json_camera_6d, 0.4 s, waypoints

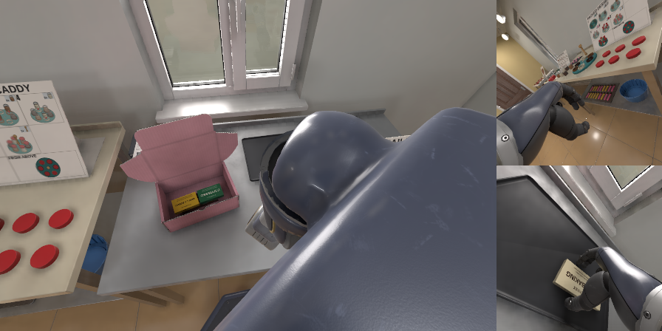R 223 -36 857, 14 59 79, -15 -78 61, 73, tips 15 3 124, 24 90 125, 7 91 125, -10 40 66, -21 39 59. L -471 452 260, -31 40 86, 76 65 -3, 32, tips 15 -23 124, 24 -70 125, 7 -70 125, -10 -40 67, -21 -39 60. Base. Head -56 52. Camera 1434, 0 -61 -79
{"right": {"position": [0.223, -0.036, 0.857], "rotation": [-0.978, 0.206, 0.018, -0.153, -0.778, 0.610], "gripper": 0.073, "thumb": [0.015, 0.003, 0.124], "index": [0.024, 0.090, 0.125], "middle": [0.007, 0.091, 0.125], "ring": [-0.010, 0.040, 0.066], "little": [-0.021, 0.039, 0.059]}, "left": {"position": [-0.471, 0.452, 0.260], "rotation": [0.573, -0.645, 0.506, 0.760, 0.649, -0.033], "gripper": 0.032, "thumb": [0.015, -0.023, 0.124], "index": [0.024, -0.070, 0.125], "middle": [0.007, -0.070, 0.125], "ring": [-0.010, -0.040, 0.067], "little": [-0.021, -0.039, 0.060]}, "base": [0.000, 0.000, 0.000], "head": [-0.978, 0.909]}

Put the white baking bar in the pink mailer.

{"right": {"position": [0.223, -0.035, 0.857], "rotation": [-0.978, 0.206, 0.019, -0.153, -0.778, 0.610], "gripper": 0.062, "thumb": [0.015, 0.011, 0.124], "index": [0.024, 0.083, 0.125], "middle": [0.007, 0.083, 0.125], "ring": [-0.010, 0.040, 0.066], "little": [-0.021, 0.039, 0.059]}, "left": {"position": [-0.471, 0.452, 0.260], "rotation": [0.573, -0.646, 0.505, 0.760, 0.649, -0.033], "gripper": 0.031, "thumb": [0.015, -0.023, 0.124], "index": [0.024, -0.070, 0.125], "middle": [0.007, -0.069, 0.125], "ring": [-0.010, -0.041, 0.067], "little": [-0.021, -0.039, 0.060]}, "base": [0.000, 0.000, 0.000], "head": [-0.977, 0.909]}
